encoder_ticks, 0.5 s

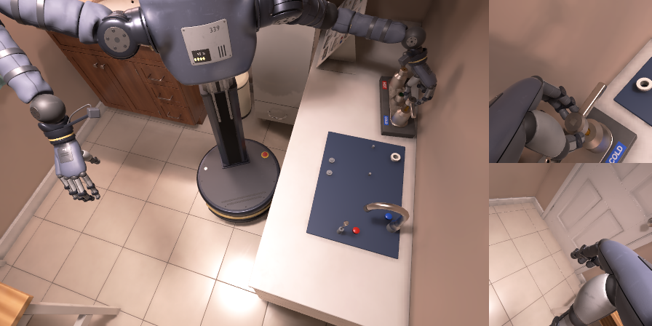R joints 22 122 -52 138 51 -23 61, 351 -409 323, 0 0 -100, 100 0 0, 96, tips 15 -12 123, 21 106 124, 4 106 125, -13 107 122, -28 104 102. L joints -42 38 60 86 70 -56 -10, 221 704 165, 10 -14 -98, -78 -62 1, 24, tips 15 -27 124, 24 -67 126, 6 -66 125, -10 -42 56, -22 -41 51. Torso joints 834. Base. Camera 800 0 1011, -49 3 -87, 21 97 -8
2303,3440,1455,3615,2632,1788,2744,96,15,-12,123,21,106,124,4,106,125,-13,107,122,-28,104,102,1568,2477,2732,3024,2840,1410,1936,24,15,-27,124,24,-67,126,6,-66,125,-10,-42,56,-22,-41,51,834,0,0,2048

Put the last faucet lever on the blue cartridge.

2303,3440,1454,3614,2632,1789,2743,96,15,-12,123,21,106,124,4,106,125,-13,107,122,-28,104,102,1587,2473,2727,2985,2891,1416,1859,10,18,-50,118,22,-53,122,6,-57,121,-11,-42,56,-22,-41,51,834,0,0,2048
